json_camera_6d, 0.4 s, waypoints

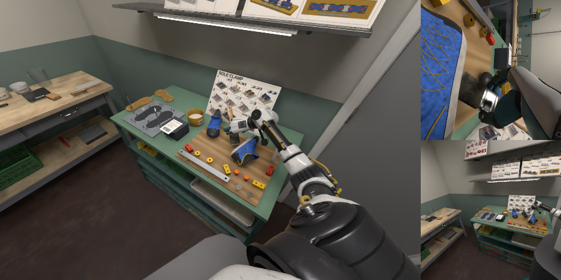R 127 -49 855, -11 9 99, -99 12 -12, 45, tips 15 16 125, 24 75 125, 6 76 125, -10 43 56, -22 42 51. Base. Head -30 45. Camera 670, 0 -70 -71
{"arm": {"position": [0.127, -0.049, 0.855], "rotation": [0.130, 0.989, -0.073, -0.985, 0.121, -0.123], "gripper": 0.045, "thumb": [0.015, 0.016, 0.125], "index": [0.024, 0.075, 0.125], "middle": [0.006, 0.076, 0.125], "ring": [-0.010, 0.043, 0.056], "little": [-0.022, 0.042, 0.051]}, "base": [0.000, 0.000, 0.000], "head": [-0.524, 0.785]}

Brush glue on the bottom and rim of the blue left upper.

{"arm": {"position": [0.151, -0.044, 0.862], "rotation": [0.129, 0.988, -0.083, -0.985, 0.118, -0.126], "gripper": 0.030, "thumb": [0.018, 0.047, 0.116], "index": [0.022, 0.059, 0.122], "middle": [0.006, 0.062, 0.121], "ring": [-0.010, 0.043, 0.056], "little": [-0.021, 0.042, 0.051]}, "base": [0.000, 0.000, 0.000], "head": [-0.522, 0.784]}
